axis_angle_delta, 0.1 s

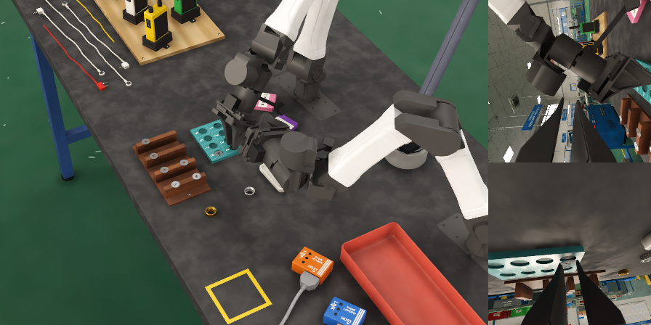R 325 -240 872, 62 9 -78, -14 99 1, 18. L 316 -129 1027, -12 -99 4, 32 -7 -94, 16. Camera 1095 893 2207, -40 -57 -71, -82 57 1

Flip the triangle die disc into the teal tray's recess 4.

right position: -0.1 0.0 0.0; rotation: 0.10 0.91 -0.39 0.2; gripper: 1.7
left position: 0.0 0.0 0.0; rotation: 0.15 -0.97 -0.19 0.1
